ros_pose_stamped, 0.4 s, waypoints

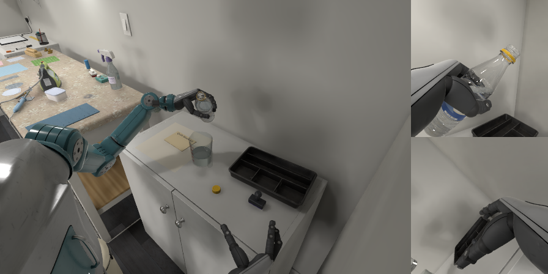R 522 138 141, 0 100 0, 100 0 0, 96, tips 15 -12 123, 21 106 124, 4 106 125. L 451 528 244, 75 -53 -39, -66 -53 -54, 22, tips 16 -24 123, 20 -65 124, 5 -58 124. Camera 426 -170 655, 0 80 -60, 100 -3 -3
right_pose: {position: {x: 0.5224, y: 0.1384, z: 0.1415}, orientation: {x: -0.500, y: -0.501, z: -0.500, w: 0.499}}
right_gripper: {position: 0.0960}
right_thumb: {thumb_x: 0.0151, thumb_y: -0.0120, thumb_z: 0.1231}
right_index: {index_x: 0.0212, index_y: 0.1056, index_z: 0.1243}
right_middle: {middle_x: 0.0041, middle_y: 0.1063, middle_z: 0.1253}
left_pose: {position: {x: 0.4513, y: 0.5279, z: 0.2440}, orientation: {x: -0.678, y: 0.487, z: -0.550, w: 0.002}}
left_gripper: {position: 0.0222}
left_thumb: {thumb_x: 0.0156, thumb_y: -0.0244, thumb_z: 0.1227}
left_index: {index_x: 0.0204, index_y: -0.0653, index_z: 0.1238}
left_middle: {middle_x: 0.0047, middle_y: -0.0580, middle_z: 0.1241}

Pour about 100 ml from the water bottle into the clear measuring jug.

right_pose: {position: {x: 0.5223, y: 0.1383, z: 0.1415}, orientation: {x: -0.500, y: -0.501, z: -0.500, w: 0.499}}
right_thumb: {thumb_x: 0.0150, thumb_y: -0.0120, thumb_z: 0.1231}
left_pose: {position: {x: 0.4475, y: 0.6075, z: 0.1876}, orientation: {x: -0.680, y: 0.506, z: -0.525, w: 0.079}}
left_gripper: {position: 0.0074}
left_thumb: {thumb_x: 0.0165, thumb_y: -0.0395, thumb_z: 0.1193}
left_index: {index_x: 0.0202, index_y: -0.0547, index_z: 0.1212}
left_middle: {middle_x: 0.0045, middle_y: -0.0513, middle_z: 0.1212}
